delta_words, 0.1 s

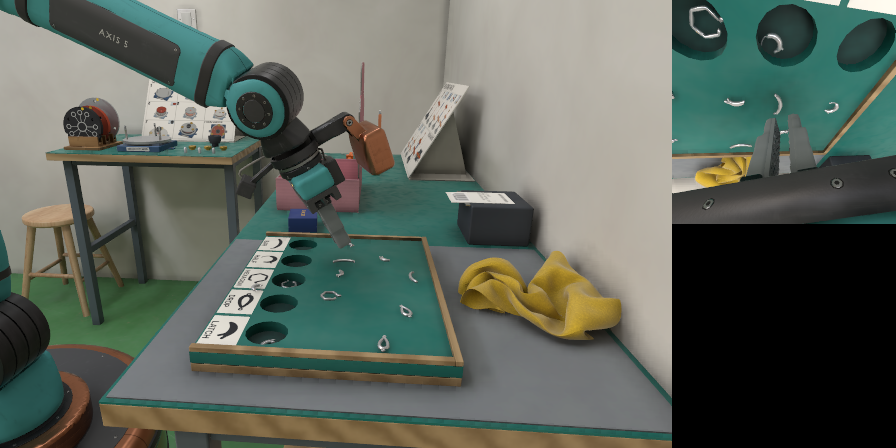R 7 238 648, 44 89 12, -27 1 96, 11. Camera 303, 0 32 95, 100 -1 0

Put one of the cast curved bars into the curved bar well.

R right 3 down 1 near 1 tipaway 1 cw 1
